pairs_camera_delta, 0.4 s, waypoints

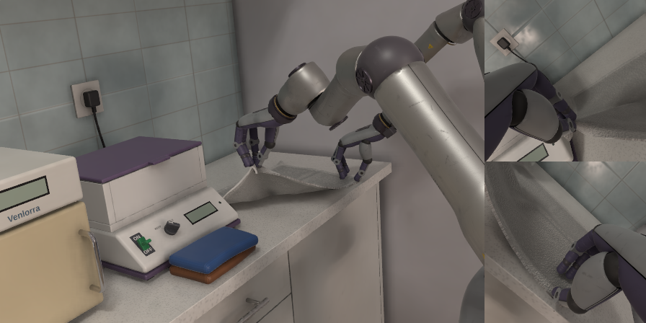R 291 35 1466, -5 93 37, -88 -22 42, 22, tips 17 33 136, 24 71 138, 6 71 138, -14 71 134. L 31 -5 1257, -10 89 44, 75 36 -55, 0, tips 16 -41 137, 23 -55 138, 6 -56 138, -12 -53 133. Camera 1368, -10 -96 -27

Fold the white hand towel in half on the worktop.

R: position x=+1 y=+5 z=+1 rotation rx=-0.2 ry=-0.1 rz=+0.0 grip=+1 thumb thumb_x=+0 thumb_y=-1 thumb_z=+2 index index_x=+0 index_y=+0 index_z=+0 middle middle_x=+0 middle_y=-1 middle_z=+1 ring ring_x=+0 ring_y=+0 ring_z=+0 | L: position x=+0 y=+0 z=+0 grip=+1 thumb thumb_x=+4 thumb_y=-32 thumb_z=-15 index index_x=-2 index_y=+19 index_z=-8 middle middle_x=+0 middle_y=+10 middle_z=-6 ring ring_x=+0 ring_y=+0 ring_z=+0
